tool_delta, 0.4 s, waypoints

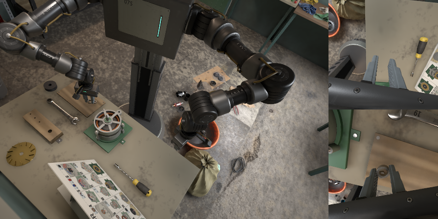R -251 904 634, 0 100 -1, -99 0 10, 25. L 205 741 335, -1 100 0, -70 -1 -71, 22. Base. Camera 973, 15 81 56, 98 -18 0

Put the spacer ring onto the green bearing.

R581414395500500500476 L500500500
